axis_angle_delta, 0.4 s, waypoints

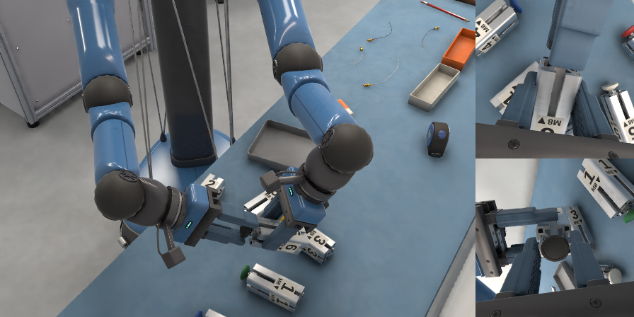R 744 47 154, 6 86 -51, 9 -51 -85, 35. L 745 92 134, 0 -50 -87, -100 0 0, 40. Camera 1245 -43 870, -68 11 -73, 16 99 0

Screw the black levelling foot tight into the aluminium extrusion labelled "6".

right position: 0.0 0.0 0.0; rotation: 0.11 0.91 -0.41 2.5; gripper: 2.6
left position: 0.0 0.0 0.1; gripper: 3.0
